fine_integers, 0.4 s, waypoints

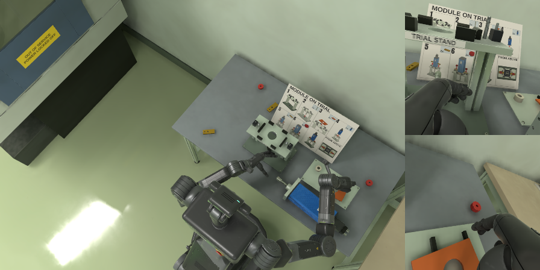R 571 -324 76, 0 -1 -100, 71 -71 1, 96, tips 15 -11 123, 23 104 125, 6 106 125, -10 41 66, -21 39 59. L 438 22 94, 27 -73 -62, -96 -22 -16, 96, tips 15 12 123, 21 -106 124, 4 -106 125, -13 -107 122, -28 -104 102. Base. Camera -125 -210 2026, 23 31 -92, 62 -77 -10
57101,-32354,7603,28927,11956,-97,9600,1518,-1116,12333,2333,10431,12480,625,10566,12519,-950,4056,6593,-2124,3932,5948,43797,2241,9426,18993,-16382,10594,9600,1507,1199,12309,2111,-10567,12423,396,-10621,12529,-1255,-10689,12155,-2815,-10440,10220,0,0,0

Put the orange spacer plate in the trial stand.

57486,-32804,6295,30961,4942,-119,9600,1514,-1100,12364,2337,10473,12464,622,10492,12494,-951,4058,6607,-2108,3935,5949,43797,2244,9426,18990,-16390,10603,9600,1503,1195,12310,2112,-10563,12425,394,-10616,12531,-1257,-10692,12153,-2816,-10437,10222,-6,-2,2
